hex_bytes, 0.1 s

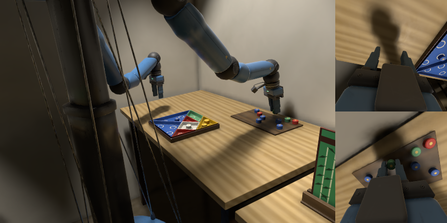R 508 434 1143, 17 98 3, 15 0 -99, 25. L -94 376 1414, 0 100 0, 52 0 -85, 60. Base. Camera 485, -3 33 94, 100 9 0

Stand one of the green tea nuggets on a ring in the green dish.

7717D67A77FC80181CC088008008008008008005C3800800800
